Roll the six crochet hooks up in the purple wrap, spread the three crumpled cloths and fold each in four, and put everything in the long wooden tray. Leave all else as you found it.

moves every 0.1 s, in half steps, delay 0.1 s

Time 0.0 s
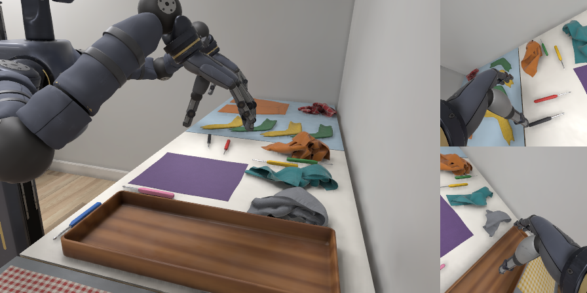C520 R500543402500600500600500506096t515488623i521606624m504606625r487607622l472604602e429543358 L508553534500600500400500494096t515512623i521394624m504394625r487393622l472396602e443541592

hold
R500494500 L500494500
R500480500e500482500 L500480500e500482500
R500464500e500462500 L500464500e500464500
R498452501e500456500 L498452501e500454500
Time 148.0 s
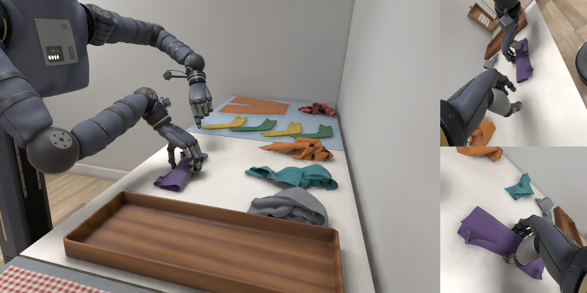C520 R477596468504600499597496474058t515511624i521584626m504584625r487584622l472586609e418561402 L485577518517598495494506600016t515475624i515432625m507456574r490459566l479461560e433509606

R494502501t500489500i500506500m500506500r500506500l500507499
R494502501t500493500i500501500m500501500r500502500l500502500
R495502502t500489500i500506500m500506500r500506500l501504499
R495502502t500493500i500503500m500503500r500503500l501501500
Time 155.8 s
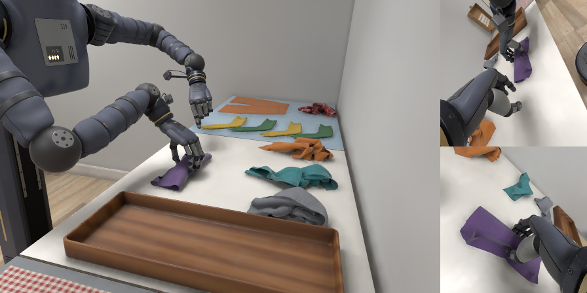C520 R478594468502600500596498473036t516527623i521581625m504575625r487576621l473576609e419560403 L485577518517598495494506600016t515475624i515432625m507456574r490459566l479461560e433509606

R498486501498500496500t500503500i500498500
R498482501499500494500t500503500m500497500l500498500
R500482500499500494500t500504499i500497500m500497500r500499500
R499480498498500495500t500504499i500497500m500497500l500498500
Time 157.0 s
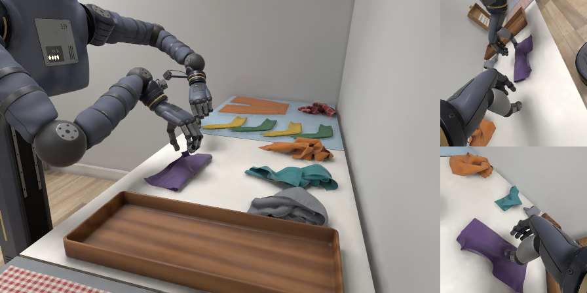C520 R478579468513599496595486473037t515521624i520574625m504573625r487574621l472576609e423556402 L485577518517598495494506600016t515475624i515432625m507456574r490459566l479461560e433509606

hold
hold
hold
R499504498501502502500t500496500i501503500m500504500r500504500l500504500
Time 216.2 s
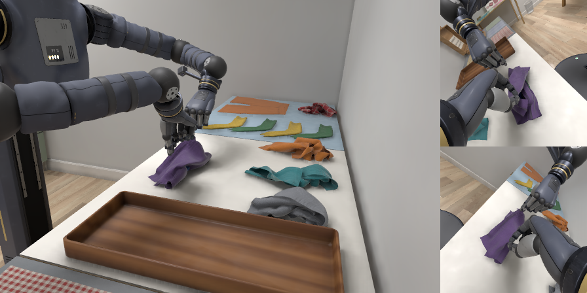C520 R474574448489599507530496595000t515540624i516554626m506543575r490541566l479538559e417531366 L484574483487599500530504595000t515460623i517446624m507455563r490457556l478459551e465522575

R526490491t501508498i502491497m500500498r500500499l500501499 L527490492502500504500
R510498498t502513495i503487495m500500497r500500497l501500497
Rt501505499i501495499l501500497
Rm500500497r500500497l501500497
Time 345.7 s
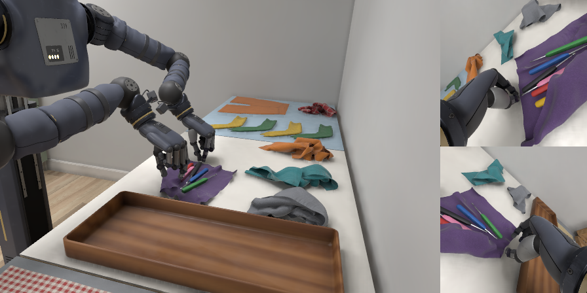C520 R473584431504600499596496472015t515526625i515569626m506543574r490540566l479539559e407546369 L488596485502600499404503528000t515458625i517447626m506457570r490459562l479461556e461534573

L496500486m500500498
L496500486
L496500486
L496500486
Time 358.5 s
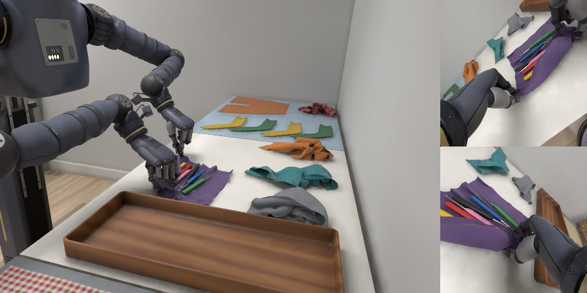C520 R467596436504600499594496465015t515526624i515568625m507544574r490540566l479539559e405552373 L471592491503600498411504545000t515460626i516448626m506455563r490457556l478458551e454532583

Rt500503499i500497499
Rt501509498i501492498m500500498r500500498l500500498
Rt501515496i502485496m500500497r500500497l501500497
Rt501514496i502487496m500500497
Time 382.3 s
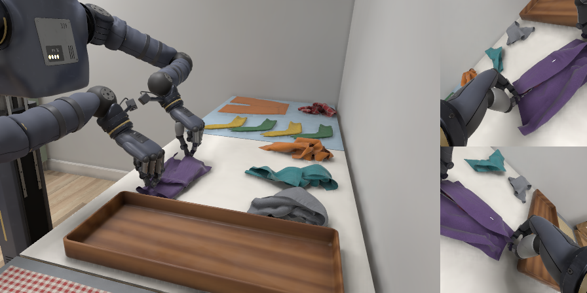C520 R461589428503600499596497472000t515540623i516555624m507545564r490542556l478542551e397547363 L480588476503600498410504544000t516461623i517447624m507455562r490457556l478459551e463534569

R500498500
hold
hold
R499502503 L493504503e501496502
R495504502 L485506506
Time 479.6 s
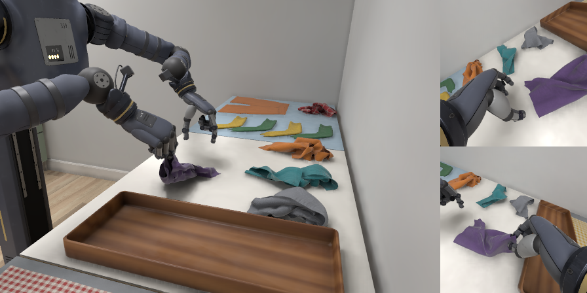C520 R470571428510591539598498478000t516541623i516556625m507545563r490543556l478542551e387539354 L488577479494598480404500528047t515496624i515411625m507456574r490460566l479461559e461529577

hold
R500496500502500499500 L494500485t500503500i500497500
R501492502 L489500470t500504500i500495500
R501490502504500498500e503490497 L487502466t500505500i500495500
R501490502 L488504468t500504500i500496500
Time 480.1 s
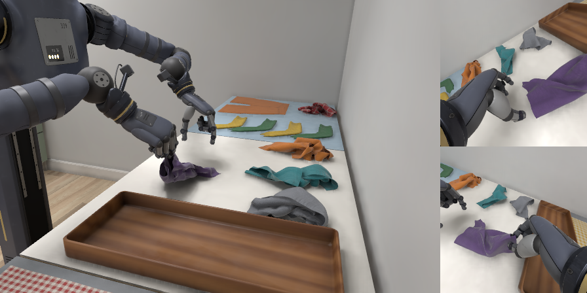C520 R470570428511591541598498478000t516541623i516556625m507545563r490543556l478542551e387538354 L486577474494598480404500528053t515499624i515407626m507456574r490460566l479461559e463531572

R499490503502500499500 L487504471t500504500i500496500
R500492504504500500500 L487504471t500505500i500496500
R500492504 L490504472t500504500i500496500
R501492502502500499500 L491506474t500504500i500496500
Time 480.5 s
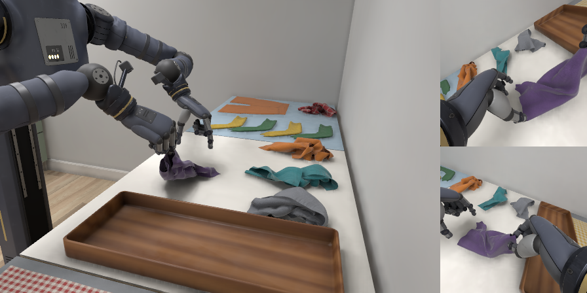C520 R470568429511590543598499478000t516541623i516556625m507545563r490543556l478542551e387538353 L483578468494598480404500528061t515505624i515401625m507456574r490460566l479461559e465534566

R501490502504500498500 L490508476t500503500
R501490502 L490508478t500504499i500497499
R499490503502500499500 L492508482t500503499i500497499
R500490504502500499500 L493510484e505504482
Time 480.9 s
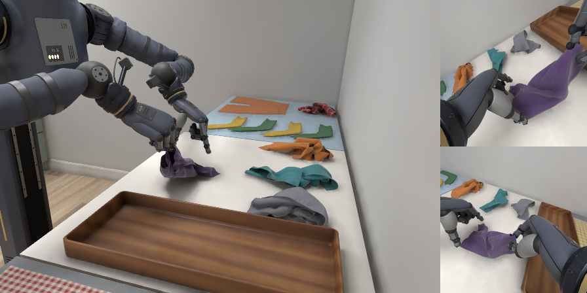C520 R470567430512589544598498478000t516541623i516556625m507545563r490543556l478542551e387537353 L482580463494598480404500528066t515508624i515400625m507456574r490460566l479461559e466537561

L493516484
R500498500 L495520483
L494528487
L493534488
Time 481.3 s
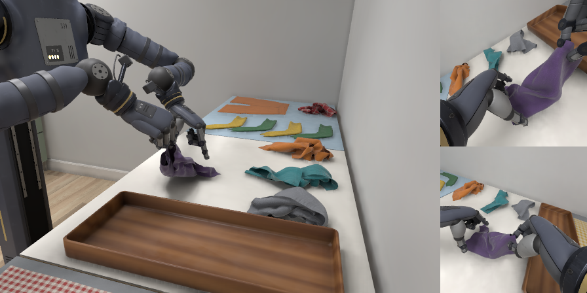C520 R470566430512589545598498478000t516541623i516556625m507545563r490543556l478542551e388537353 L480584460494598480404500528068t515510623i515398625m507456574r490460566l479461559e466539557

L496534491
L498530495
L497526497
L499522498
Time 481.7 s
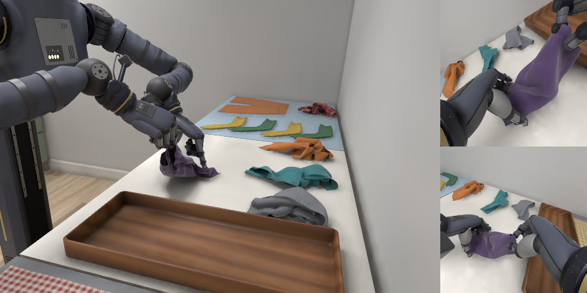C520 R470566430512589545598498478000t516541623i516556625m507545563r490543556l478542551e388537353 L479591458494598480404500528068t515510623i515398625m507456574r490460566l479461559e464543556

L500520500
L500520500
L500516500e500500500
L500512500
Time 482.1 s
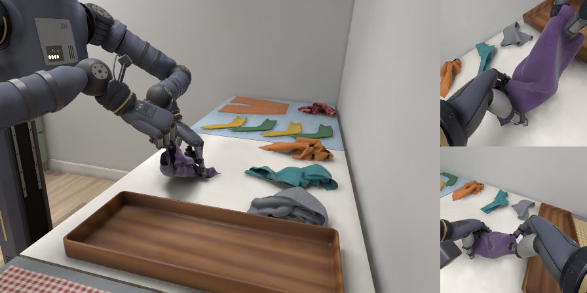C520 R470566430512589545598498478000t516541623i516556625m507545563r490543556l478542551e388537353 L479596458494598480404500528068t515510623i515398625m507456574r490460566l479461559e463544556

L501506502
hold
hold
hold
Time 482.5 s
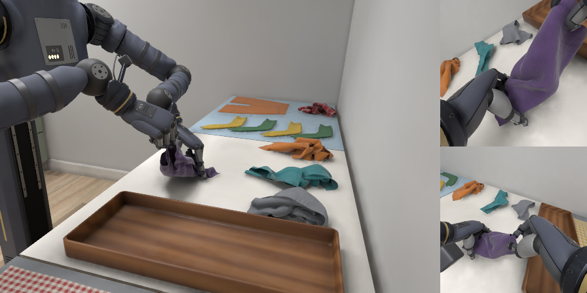C520 R470566430512589545598498478000t516541623i516556625m507545563r490543556l478542551e387537353 L479597458494598480404500528068t515510623i515398625m507456574r490460566l479461559e463544556

Lt500496501i500503501
Lt500493502i500504501
Lt500496501i500502501
Lt500496501i500502500
Lt500493501i500506501m500500498r500499498l500500498
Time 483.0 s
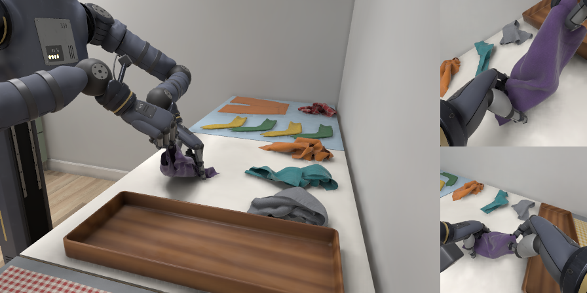C520 R470566430512589545598498478000t516541623i516556625m507545563r490543556l478542551e387537353 L479597458494598480404500528061t515505625i515401626m507456574r490460566l479461559e463544556

Lt500490502i500508502m500500497r500500497
Lm500500497l501500497
Li500501500m500500497r500500497
Lt500497500m500500497r500500497l501499498
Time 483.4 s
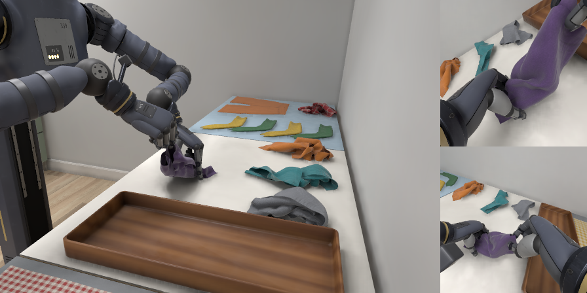C520 R470566430512589545598498478000t516541623i516556625m507545563r490543556l478542551e387537353 L479596458494598480404500528049t515497627i515410628m507456570r490460562l479461556e463544556

Lm500500497l501499498
L498502501m500500497r500500497l500500498
Lt500498500i500501500m500500497l500500498
Lt500498500m500500497r500499497l500500498
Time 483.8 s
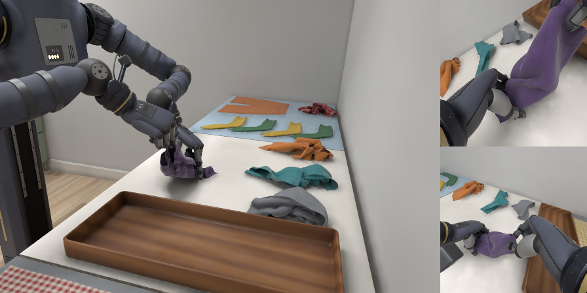C520 R470566430512589545598498478000t516541623i516556625m507545563r490543556l478542551e387537353 L479596458494598480404500528047t515495626i515411628m507456566r491460559l479460554e463544556

Lt500498500m500500497l500499498
Lm500500497l500499498
Lm500499498r499499498
Lt500498500l500499499
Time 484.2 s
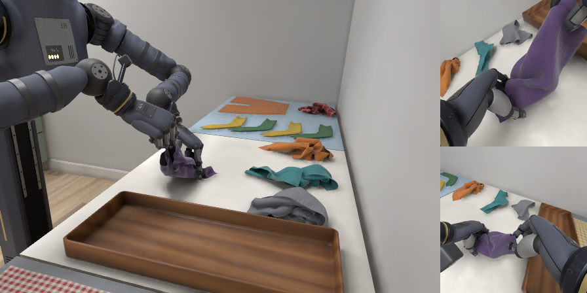C520 R470566430512589545598498478000t516541623i516556625m507545563r490543556l478542551e387537353 L479596458494598480404500528047t515495626i515411628m507455563r490459556l478459551e463544556

Lr499499499
Li500501500r500498499
Lt500497500
L497502499
hold
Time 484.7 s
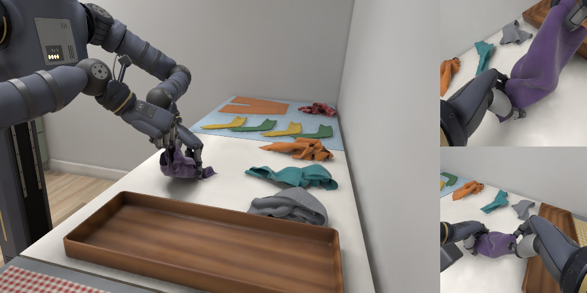C520 R470566430512589545598498478000t516541623i516556625m507545563r490543556l478542551e387537353 L479596458494598480404500528047t515495626i515412628m507455563r490457556l478458551e463544556

Li500501500
L500502500
hold
hold
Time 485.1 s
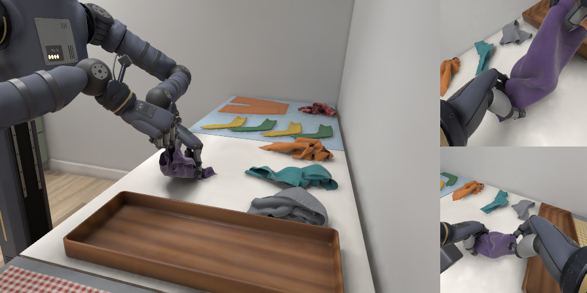C520 R470566430512589545598498478000t516541623i516556625m507545563r490543556l478542551e387537353 L479596458494598480404500528046t515494626i515412628m507455563r490457556l478458551e463544556

hold
L498502501
hold
Lt500498500
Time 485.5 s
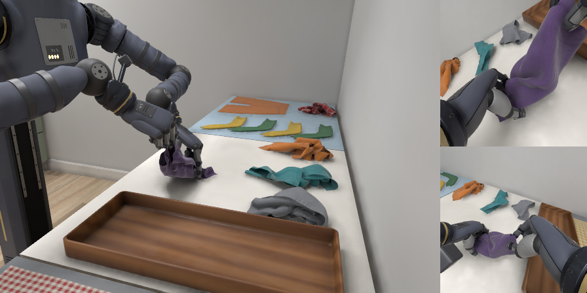C520 R470566430512589545598498478000t516541623i516556625m507545563r490543556l478542551e387537353 L479596458494598480404500528045t515494626i515412628m507455563r490457556l478458551e463544556

hold
hold
Lt500498500i500501500
hold
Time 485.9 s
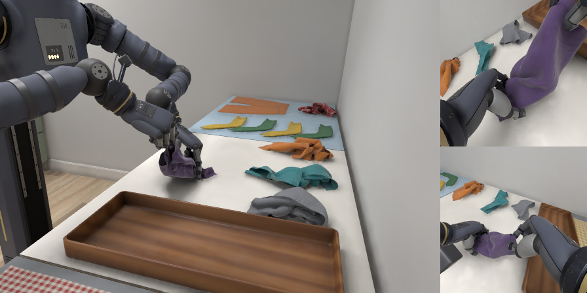C520 R470566430512589545598498478000t516541623i516556625m507545563r490543556l478542551e387537353 L479596458494598480404500528045t515494626i515413628m507455563r490457556l478458551e463544556

hold
hold
L497500499t500497500
hold
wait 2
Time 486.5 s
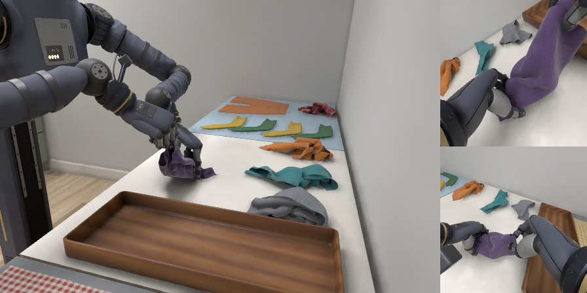C520 R470566430512589545598498478000t516541623i516556625m507545563r490543556l478542551e387537353 L478596458494598480404500528043t515492626i515413628m507455563r490457556l478458551e463545556

Li500501500
hold
hold
hold
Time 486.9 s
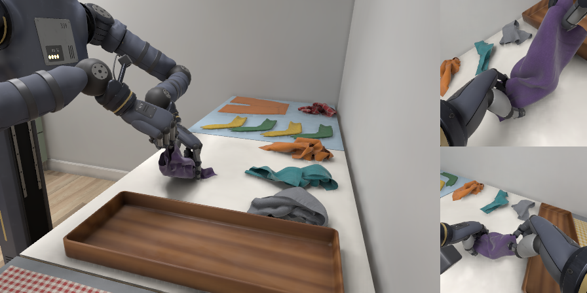C520 R470566430512589545598498478000t516541623i516556625m507545563r490543556l478542551e387537353 L478596458494598480404500528043t515492626i515414628m507455563r490457556l478458551e463545556

L498502501t500498500
Li500501499
hold
Li500501499
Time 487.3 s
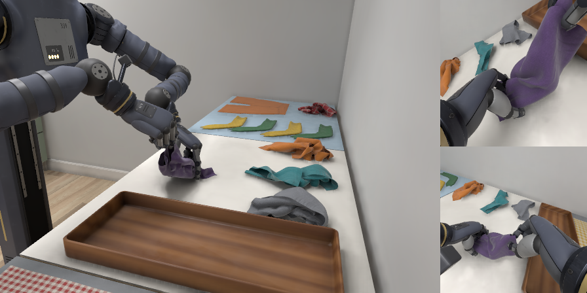C520 R470566430512589545598498478000t516541623i516556625m507545563r490543556l478542551e387537353 L478596458494598480404500528041t515491626i515415627m507455563r490457556l478458551e463545556

L500500500t500496499i500502499
Li500503500
Lt500494499i500505500
Lt500492499i500508499
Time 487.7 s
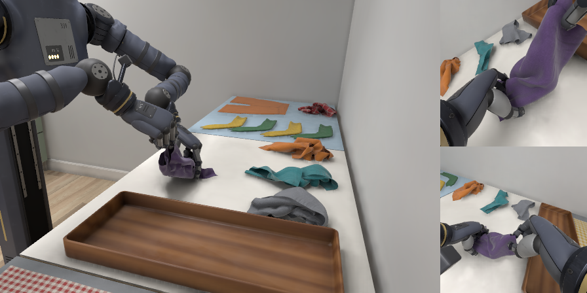C520 R470566430512589545598498478000t516541623i516556625m507545563r490543556l478542551e387537353 L478596458494598480404500528037t515488625i515417626m507455563r490457556l478458551e463545556

Li500508499
Lt500489498i500510498
Lt501490499i501509499
Lt501490499i501509499
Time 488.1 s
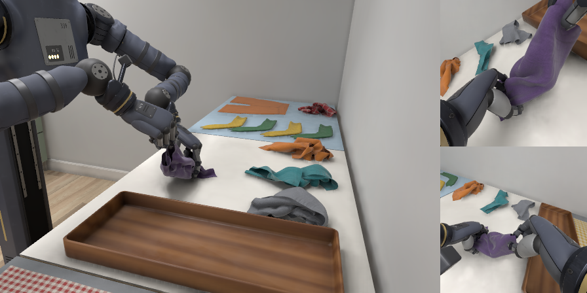C520 R470566430512589545598498478000t516541623i516556625m507545563r490543556l478542551e387537353 L478596458494598480404500528021t515477623i515428625m507455563r490457556l478458551e463545556

Lt501492499i501507499
Lt500494499i500506499
Lt500498500i500502500
Lt499500500i499500500m500500502r500501502l500501501
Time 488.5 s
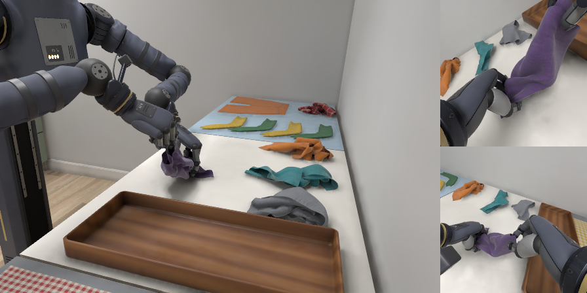C520 R470566430512589545598498478000t516541623i516556625m507545563r490543556l478542551e387537353 L478596458494598480404500528014t516472623i516432624m507455563r490457556l478458551e463545556

Lm500501503r500501503l501501502
Lt500499500i500501500m500501503r500501503l501501503
Lm500501503
Lr500500501
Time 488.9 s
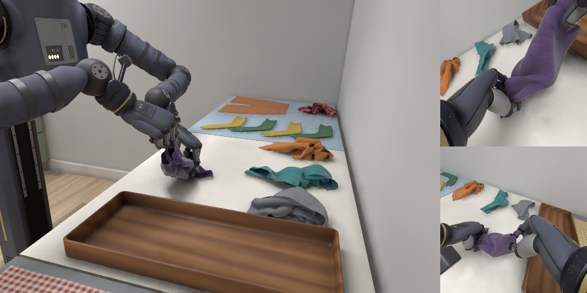C520 R470566430512589545598498478000t516541623i516556625m507545563r490543556l478542551e387537353 L478596458494598480404500528014t515473623i515431625m507456566r490458559l479459553e463545556

Li500502500r500500501
hold
hold
Lt500498500
